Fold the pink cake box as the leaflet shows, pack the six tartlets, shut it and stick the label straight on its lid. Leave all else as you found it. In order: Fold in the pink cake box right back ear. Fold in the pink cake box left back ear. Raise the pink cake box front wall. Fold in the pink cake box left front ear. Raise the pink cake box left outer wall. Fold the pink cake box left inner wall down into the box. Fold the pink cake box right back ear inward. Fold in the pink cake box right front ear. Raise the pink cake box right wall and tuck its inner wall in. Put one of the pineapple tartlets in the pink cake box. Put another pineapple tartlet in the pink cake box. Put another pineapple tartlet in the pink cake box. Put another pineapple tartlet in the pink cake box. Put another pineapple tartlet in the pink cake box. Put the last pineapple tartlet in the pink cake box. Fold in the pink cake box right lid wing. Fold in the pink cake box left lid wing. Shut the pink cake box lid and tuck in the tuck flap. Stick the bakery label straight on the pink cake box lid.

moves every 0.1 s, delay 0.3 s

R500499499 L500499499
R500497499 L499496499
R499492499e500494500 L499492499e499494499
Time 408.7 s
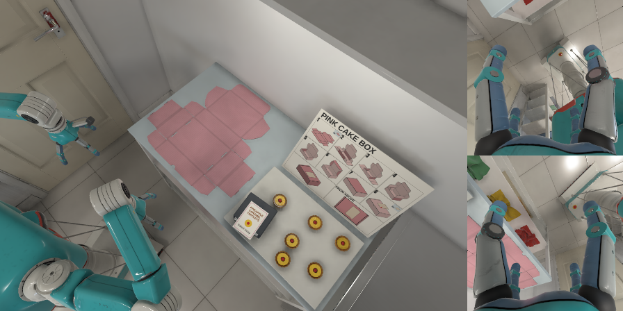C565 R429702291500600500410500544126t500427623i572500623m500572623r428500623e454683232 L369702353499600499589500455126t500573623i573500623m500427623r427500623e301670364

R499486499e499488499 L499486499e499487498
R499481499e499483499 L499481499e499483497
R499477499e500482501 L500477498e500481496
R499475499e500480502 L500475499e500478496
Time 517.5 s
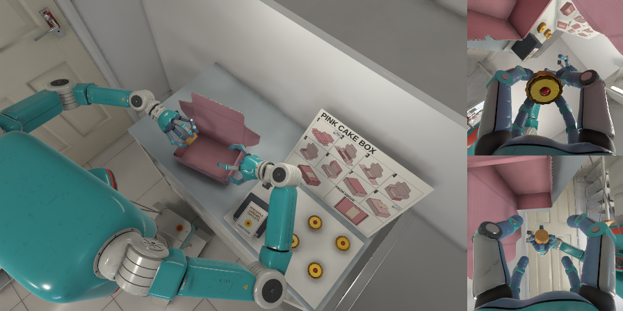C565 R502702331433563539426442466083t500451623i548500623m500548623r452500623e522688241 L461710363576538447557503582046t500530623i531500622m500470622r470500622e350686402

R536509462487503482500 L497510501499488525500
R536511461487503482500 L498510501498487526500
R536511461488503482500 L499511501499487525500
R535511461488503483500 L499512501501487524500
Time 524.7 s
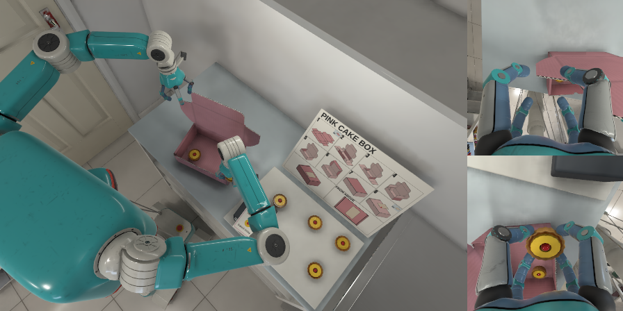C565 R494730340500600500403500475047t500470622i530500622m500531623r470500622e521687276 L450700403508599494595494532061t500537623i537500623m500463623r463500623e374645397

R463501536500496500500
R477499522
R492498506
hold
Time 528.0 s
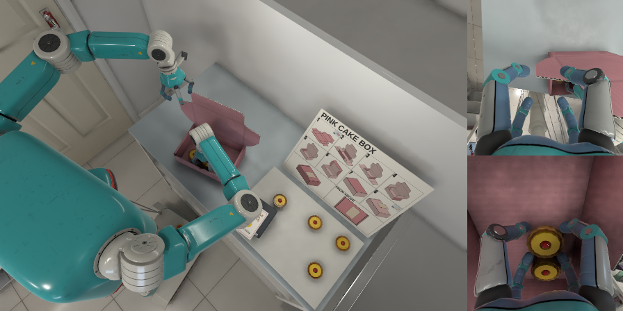C565 R473752360500600500405500469070t500458623i541500623m500542623r459500623e507698295 L450700403509599494595494532061t500537623i537500623m500463623r463500623e373644397

hold
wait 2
R499494499
R499473500
R501451500
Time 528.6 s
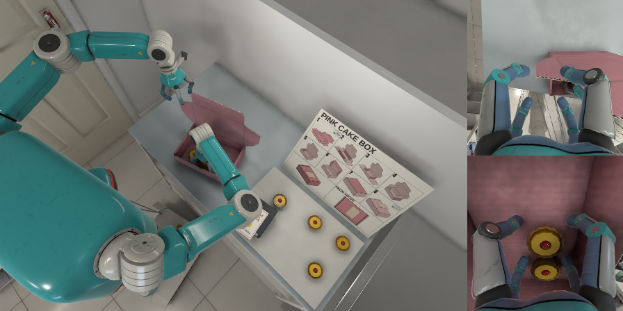C565 R473752360500600500405500469083t500452623i548500623m500548623r452500623e507698295 L450700403509599494595494532061t500537623i537500623m500463623r463500623e373644397

R506448496
R513455491500501500500e516474496
R525470483500503500500e522474483
R537484477500504500500e523481470
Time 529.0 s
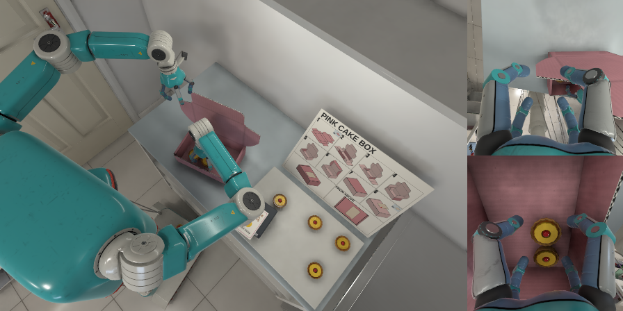C565 R473738360500600500405500469083t500452623i548500623m500548623r452500623e510691297 L450700403509599494595494532061t500537623i537500623m500463623r463500623e373644397

R545493472499505500500
R549497469499505500500
R550499468500505500500
R550499468500505500500
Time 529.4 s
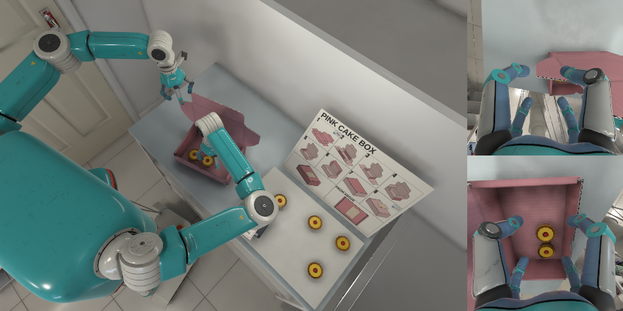C565 R486727352500600500404500474083t500452623i548500623m500548623r452500623e520682285 L450699403509599494595494532061t500537623i537500623m500463623r463500623e373644397

R550499468500505500500
R550499468500505499500
R550498468500505499500
R549498469500506500500
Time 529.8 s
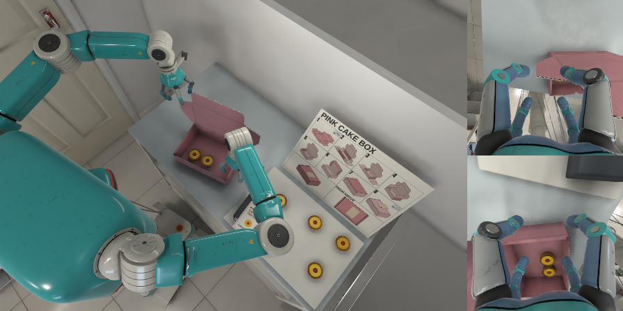C565 R509727339500600500402500482083t500452623i548500623m500548623r452500623e526677265 L450700403509599494595494532061t500537623i537500623m500463623r463500623e373644397

R547501470499505500500e500494473
R543507471499504500500
R533519478500504499500
R521528486
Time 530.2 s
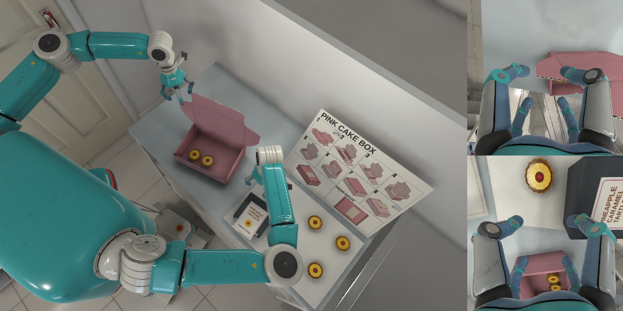C565 R531727325500600500401500490083t500452623i548500623m500548623r452500623e527672251 L450700403509599494595494532061t500537623i537500623m500463623r463500623e373644397

R509520493500501500500
R502506497
hold
hold
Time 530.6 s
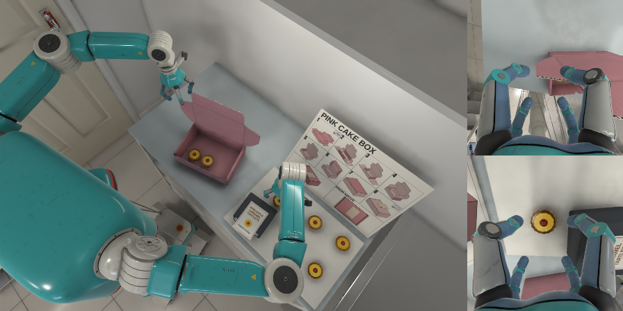C565 R544737317500600500400500494083t500452623i548500623m500548623r452500623e527675247 L450700403509599494595494532061t500537623i537500623m500463623r463500623e373644397

hold
hold
R499497500
hold
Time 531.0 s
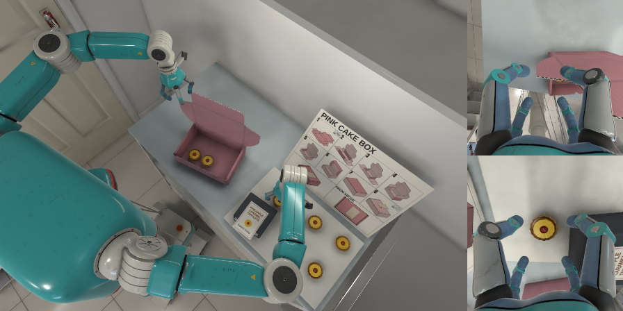C565 R544737317500600500400500495083t500452623i548500623m500548623r452500623e527675247 L450700403509599494595494532061t500537623i537500623m500463623r463500623e373644397

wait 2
R501514500t500509500i491500500m500491500r509500500
R501530501t500513500i488500500m500488500r513500500
R500532500t500512500i488500500m500488500
R500524499t500512500i488500500m500488500r512500500
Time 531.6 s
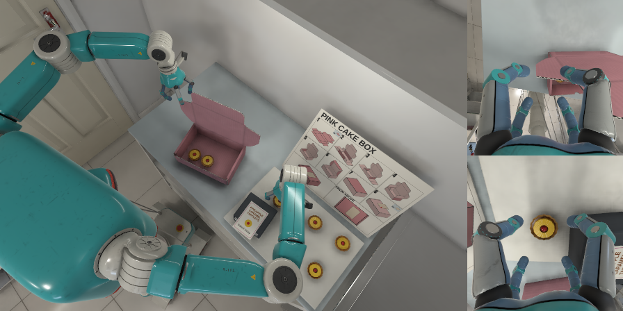C565 R544738318500600500400500495083t500452623i548500623m500548623r452500623e526676248 L450700403509599494595494532061t500537623i537500623m500463623r463500623e373644397

R500513499t500511500i488500500m500488500r512500500
Rt500503499i495500499m500495499r505500499
Rt500500501i498500500m500499500r502500500
Rt500503499i496500499m500496499r503500499
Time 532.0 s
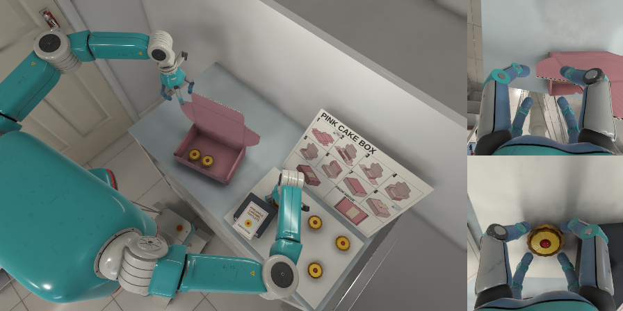C565 R544751318499600500400499495054t500467623i534500623m500534623r466500623e525682249 L450700403509599494595494532061t500537623i537500623m500463623r463500623e373644397

Rt500507499i490500498m500490498r509500498
Rt500510497i487500496m500486496r513500496
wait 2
Rt500507498r511500497
R499496500
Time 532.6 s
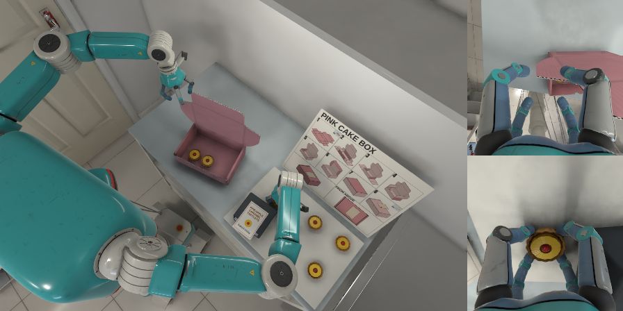C565 R544751318500600500400500495045t500472623i530500623m500530623r471500622e525682249 L450700403509599494595494532061t500537623i537500623m500463623r463500623e373644397

R499492500
R500485500
R500471499
R499458501
R493454504500499500500
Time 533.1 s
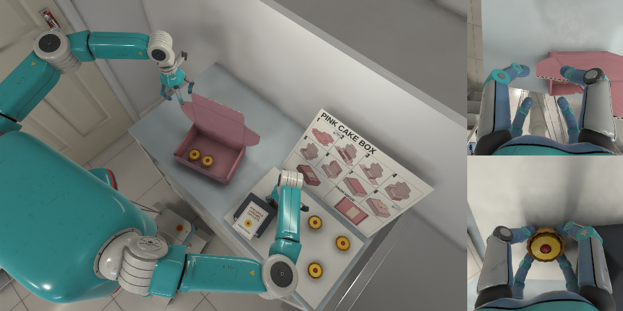C565 R544748318500600500400500495045t500472623i530500623m500530623r471500622e525680249 L450700403509599494595494532061t500537623i537500623m500463623r463500623e373644397

R485459509500498500500
R473472517500497500500
R461487524500495500500
R453497529500494500500
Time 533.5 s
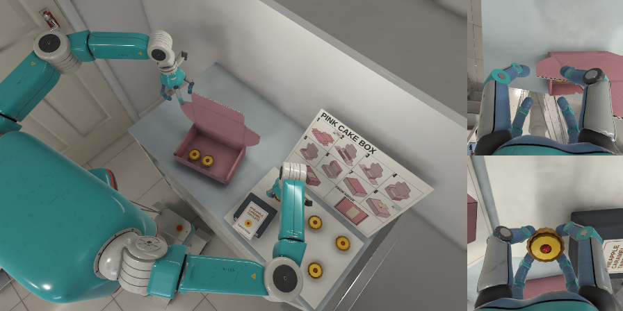C565 R541731320500600500400500493045t500472623i530500623m500530623r471500622e527673248 L450700403509599494595494532061t500537623i537500623m500463623r463500623e373644397

R451501531500494501500
R450501531500494501500
R448501531500493500500
R449501531500493500500
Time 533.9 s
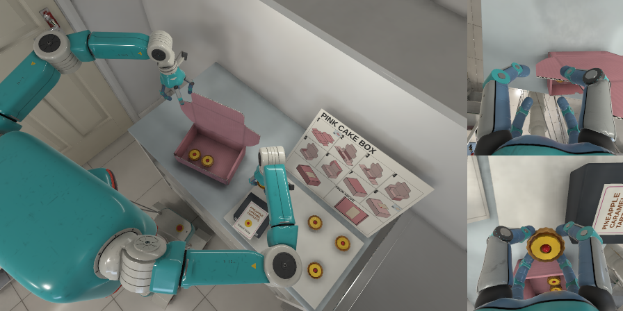C565 R522729332500600500401500485045t500472623i530500623m500530623r471500622e527677259 L450700403509599494595494532061t500537623i537500623m500463623r463500623e373644397

R449501531501493500500
R449501531501494500500
R453501528500494500500
R470500517
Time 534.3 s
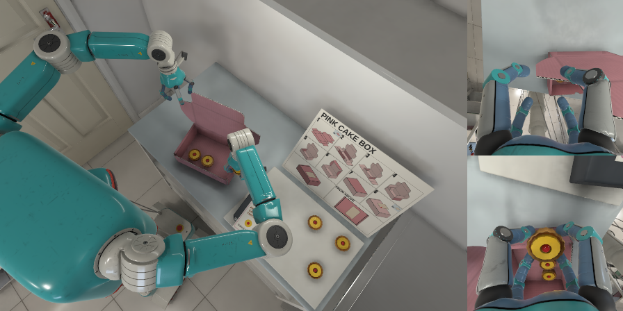C565 R499730346500600500403500474045t500472623i530500623m500530623r471500622e522683277 L450700403509599494595494532061t500537623i537500623m500463623r463500623e373644397

R490499505
R500499499
hold
hold
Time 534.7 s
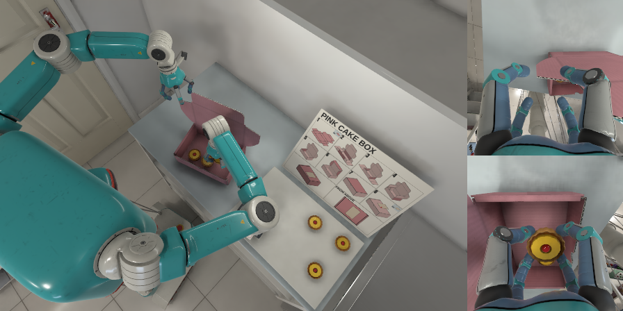C565 R486731354500600500405500469045t500472623i530500623m500530623r471500622e517686288 L450700403509599494595494532061t500537623i537500623m500463623r463500623e373644397

hold
R500517498
R499536497
R499543498
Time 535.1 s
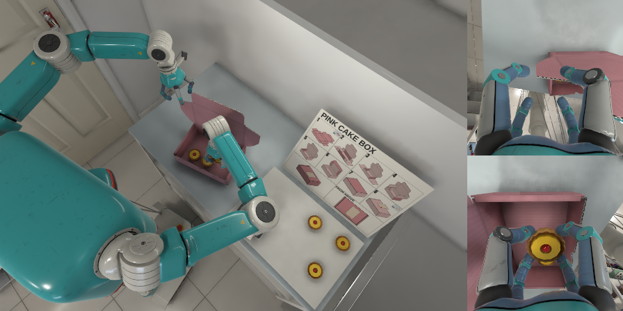C565 R487731354500600500405500469045t500472623i530500623m500530623r471500622e517686288 L450700403509599494595494532061t500537623i537500623m500463623r463500623e373644397

R500540499
R499529499
R499515499
R499505499
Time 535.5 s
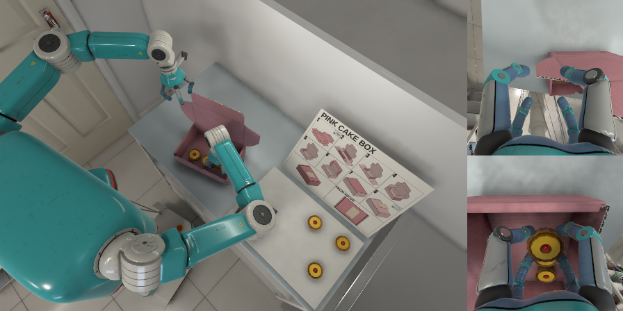C565 R487748353500600500405500469045t500472623i530500623m500530623r471500622e515693286 L450700403509599494595494532061t500537623i537500623m500463623r463500623e373644397

hold
Ri489501497r511501497
R500498499i489501497r511501497
Ri489501497r511501497
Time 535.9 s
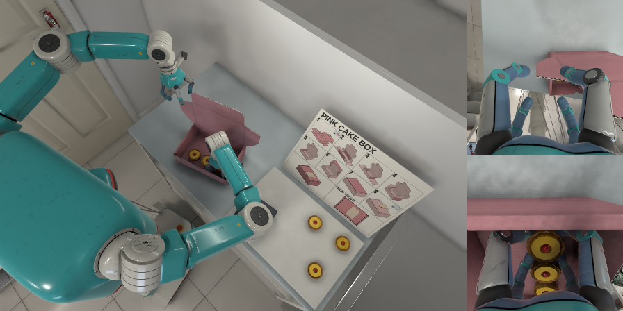C565 R486753353500600500405500469045t500472623i530500623m500530623r471500622e514696286 L450700403509599494595494532061t500537623i537500623m500463623r463500623e373644397

Ri489501497r511501497
Rt500503499i494501499m500494499r505501499
Rt500501500i499500500m500499500r501500500
Rt500498500i501500500m500501500r499500500
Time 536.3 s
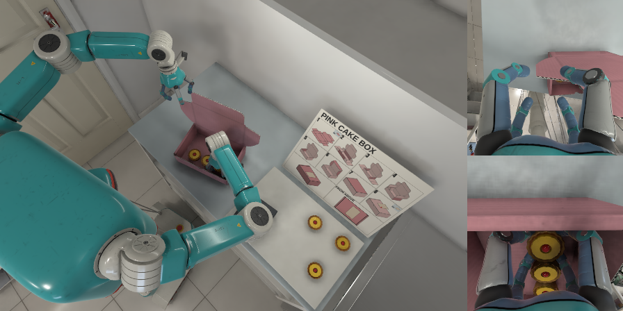C565 R487753353500600500405500469045t500472623i530500623m500530623r471500623e514695286 L450700403509599494595494532061t500537623i537500623m500463623r463500623e373644397

Rt500497500i503500500m500503500r497500500
Rt500496500i504500500m500504500r496500500
Rt500492500i508500500m500508500r492500500
Rt500484500i515500500m500515500r484500500
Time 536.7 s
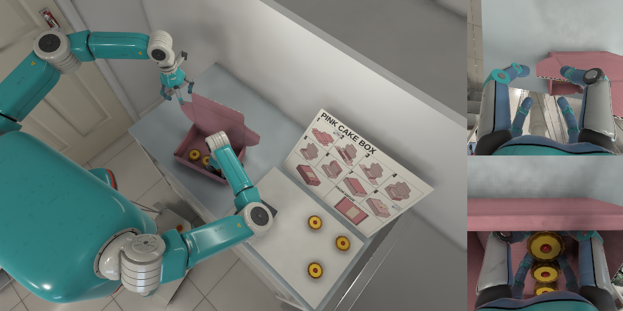C565 R487753353500600500405500469050t500469623i532500623m500532623r469500623e514695286 L450700403509599494595494532061t500537623i537500623m500463623r463500623e373644397

Rt500485500i514500500
hold
Rr495500500
hold
